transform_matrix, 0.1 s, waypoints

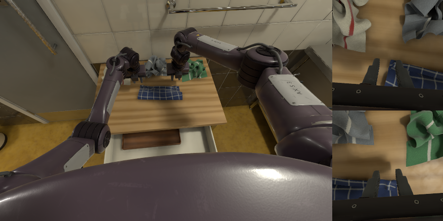R 654 -122 177, 23 0 -97, 0 -100 0, 30. L 658 97 176, 22 0 -97, 0 -100 0, 30. Base. Camera 122 -7 787, 47 -5 -88, -11 -99 0
right matrix: 0.974 -0.005 0.227 0.654 -0.005 -1.000 0.001 -0.122 0.227 -0.002 -0.974 0.177; gripper: 0.030
left matrix: 0.975 -0.004 0.224 0.658 -0.004 -1.000 0.002 0.097 0.224 -0.003 -0.975 0.176; gripper: 0.030
base: 0.000 0.000 0.000

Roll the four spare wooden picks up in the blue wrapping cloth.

right matrix: 0.975 -0.005 0.224 0.653 -0.005 -1.000 0.000 -0.122 0.224 -0.001 -0.975 0.175
left matrix: 0.975 -0.004 0.224 0.657 -0.003 -1.000 -0.001 0.098 0.224 0.001 -0.975 0.176
